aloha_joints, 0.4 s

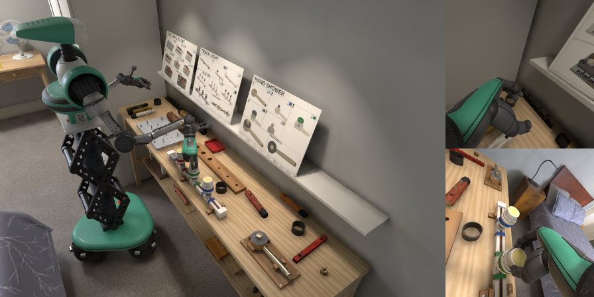R joints 15 21 17 88 -24 -111 89, 374 -537 147, 0 -1 -100, -49 -87 1, 35, tips 13 21 124, 25 69 126, 8 73 126, -10 42 56, -22 42 51. L joints -8 11 9 119 -9 -55 87, 500 342 213, 72 -28 -64, -36 -93 -1, 52, tips 15 -13 124, 24 -81 125, 6 -80 125, -10 -41 66, -21 -39 60. Torso joints 397. Base. Camera -176 -1620 1096, 45 68 -58, 83 -55 1
[-0.147, 0.198, 0.153, 2.076, -0.154, -0.964, 1.525, 0.54, 0.015, -0.013, 0.124, 0.024, -0.081, 0.125, 0.006, -0.080, 0.125, -0.010, -0.041, 0.066, -0.021, -0.039, 0.060, 0.259, 0.370, 0.290, 1.541, -0.413, -1.938, 1.545, 0.36, 0.013, 0.021, 0.124, 0.025, 0.069, 0.126, 0.008, 0.073, 0.126, -0.010, 0.042, 0.056, -0.022, 0.042, 0.051, 0.397, 0.000, 0.000, 0.000]

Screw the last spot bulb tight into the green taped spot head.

[-0.143, 0.236, 0.160, 2.026, -0.144, -0.941, 1.558, 0.66, 0.015, -0.007, 0.124, 0.024, -0.087, 0.125, 0.007, -0.087, 0.125, -0.010, -0.041, 0.065, -0.021, -0.039, 0.060, 0.263, 0.367, 0.288, 1.547, -0.417, -1.954, 1.547, 0.22, 0.017, 0.030, 0.122, 0.025, 0.064, 0.125, 0.007, 0.068, 0.125, -0.010, 0.042, 0.056, -0.022, 0.041, 0.052, 0.397, 0.000, 0.000, 0.000]
